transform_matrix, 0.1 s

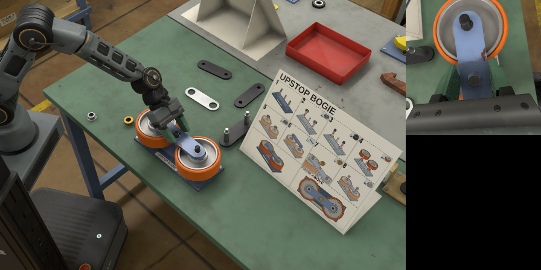R 144 -530 113, -33 -57 -75, -86 50 -1, 48. Base. Camera -725 -828 1229, 61 15 -78, 24 -97 0
matrix: -0.383 -0.864 -0.327 0.144 -0.646 0.503 -0.574 -0.530 0.660 -0.009 -0.751 0.113; gripper: 0.048
base: 0.000 0.000 0.000

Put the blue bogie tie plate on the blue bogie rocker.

matrix: -0.379 -0.867 -0.325 0.145 -0.648 0.499 -0.576 -0.530 0.661 -0.008 -0.750 0.113; gripper: 0.035
